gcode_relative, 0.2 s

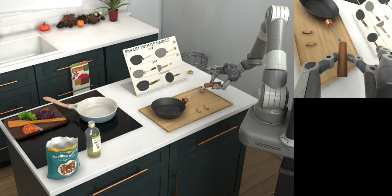R 446 -390 1028, 75 21 -63, 53 -75 39, 20, tips 0 -24 175, 30 99 175, 0 20 177, -30 104 172. Base. Camera -103 1642 2099, 38 -78 -49, -90 -44 0

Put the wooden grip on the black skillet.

G91 G1 X6.7 Y-9.2 Z0.3 A-3.9 B0.6 C8.1 S5.7
M100 (index) 0.0 0.3 -0.6
M100 (ring) 0.0 0.0 -0.7
